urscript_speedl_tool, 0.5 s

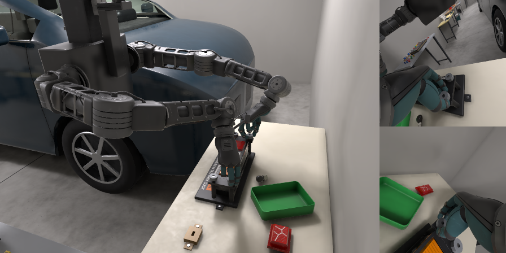R 103 554 708, 1 100 0, 3 0 -100, 19, tips 13 27 124, 24 60 126, 6 61 125, -10 43 56. L 212 551 989, -1 100 -1, 97 1 23, 18, tips 15 -29 125, 24 -62 126, 6 -63 124, -10 -43 56. Base. Camera 1517, -3 45 89, 100 6 0

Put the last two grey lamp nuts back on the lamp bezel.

speedl(in_tool([-0.001, -0.001, 0.000, 0.00, 0.01, 0.44]), a=5) # right
rq_move(246) # right
set_thumb([0.003, 0.001, 0.000]) # right
set_index([0.000, 0.000, 0.000]) # right
set_middle([0.000, 0.000, 0.000]) # right
set_ring([0.000, 0.000, 0.000]) # right
speedl(in_tool([-0.001, 0.001, 0.000, 0.00, 0.00, 0.33]), a=5) # left
rq_move(246) # left
set_thumb([-0.003, -0.001, 0.001]) # left
set_index([0.000, 0.000, 0.000]) # left
set_middle([0.000, -0.002, 0.002]) # left
set_ring([0.000, 0.000, 0.000]) # left
set_base([0.000, 0.000, 0.000])
